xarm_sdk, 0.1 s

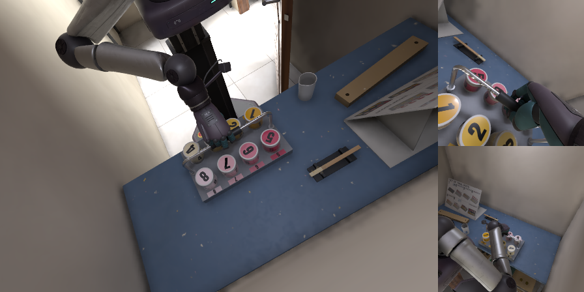R 422 -71 127, 2 0 -100, 100 3 2, 0, tips 16 46 120, 24 53 123, 4 45 119, -11 43 56, -22 42 51. Base. Camera 733 -88 697, -47 -2 -88, 43 87 -25
arm.set_servo_cartesian([422.4, -70.7, 127.3, 178.8, -0.1, 91.7])
arm.set_gripper_position(0)
arm.move_thumb(15.7, 45.9, 119.8)
arm.move_index(23.8, 53.0, 123.3)
arm.move_middle(3.8, 44.9, 118.7)
arm.move_ring(-10.6, 43.4, 55.8)
arm.move_little(-22.0, 42.0, 50.9)
base.move(0.0, 0.0, 0.0)

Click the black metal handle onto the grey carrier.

arm.set_servo_cartesian([422.4, -70.5, 128.7, 178.7, -0.3, 91.8])
arm.set_gripper_position(2)
arm.move_thumb(15.3, 43.3, 119.8)
arm.move_index(23.4, 56.1, 123.3)
arm.move_middle(4.0, 49.1, 118.8)
arm.move_ring(-10.6, 43.5, 56.9)
arm.move_little(-21.4, 41.6, 51.2)
base.move(-0.2, 0.0, 0.0)
